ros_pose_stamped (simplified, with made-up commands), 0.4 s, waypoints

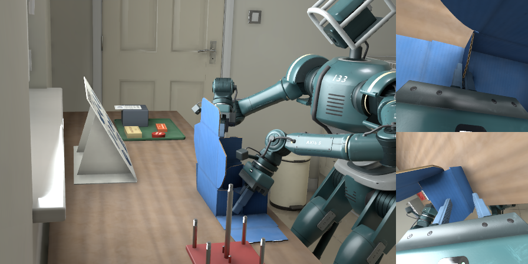R 460 -45 918, 24 55 -80, -32 -73 -60, 49. L 516 215 825, 52 -6 -85, -12 -99 0, 2. Base. Camera 1116 1450 1376, -35 -90 -25, -94 35 4
right_pose: {position: {x: 0.4598, y: -0.0454, z: 0.9185}, orientation: {x: -0.929, y: 0.192, z: -0.067, w: 0.310}}
right_gripper: {position: 0.0493}
left_pose: {position: {x: 0.5164, y: 0.2147, z: 0.8247}, orientation: {x: 0.961, y: -0.056, z: 0.270, w: 0.016}}
left_gripper: {position: 0.0023}
base: {forward: 0.0000, left: 0.0000, turn_left: 0.000}

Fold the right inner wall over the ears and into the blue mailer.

right_pose: {position: {x: 0.4684, y: 0.0018, z: 0.9096}, orientation: {x: -0.973, y: 0.112, z: -0.048, w: 0.195}}
right_gripper: {position: 0.0641}
left_pose: {position: {x: 0.5152, y: 0.2134, z: 0.8207}, orientation: {x: 0.961, y: -0.058, z: 0.271, w: 0.012}}
left_gripper: {position: 0.0001}
base: {forward: -0.0001, left: 0.0000, turn_left: 0.000}
